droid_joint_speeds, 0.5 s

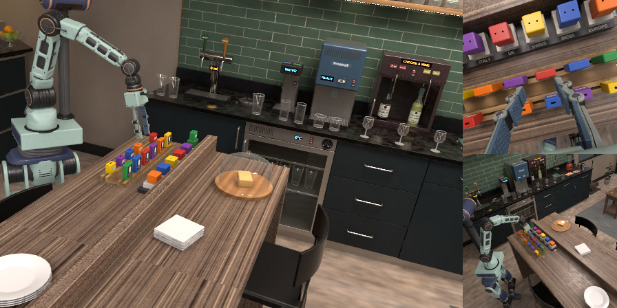R joints -7 15 39 107 -15 48 15, 409 326 159, 19 15 -97, 63 -78 0, 56. Torso joints 451. Base. Camera 2030 -442 842, -73 57 -39, 57 81 12

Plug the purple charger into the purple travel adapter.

[0.38, -0.06, -0.08, 0.25, 0.16, -0.13, -0.52, 0.60, -0.001, 0.000, 0.000, 0.000]
